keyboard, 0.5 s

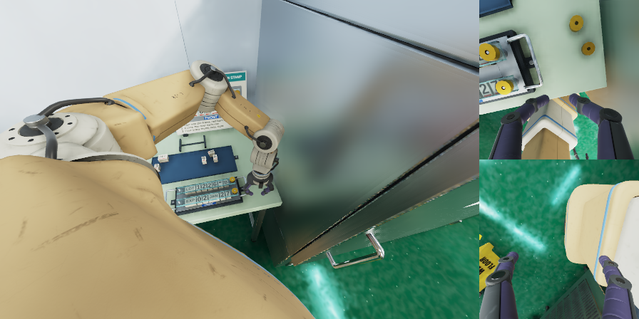R 210 923 -297, 0 100 0, -73 0 68, 126, tips 0 -74 146, 0 74 147. L 71 597 315, 0 100 1, 100 0 1, 31, tips 0 24 145, 0 -24 146. Base. Head 43 50. Camera 1519, 0 77 64, 100 0 0

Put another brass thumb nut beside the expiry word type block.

L> d48 f17 w62 q49 x1
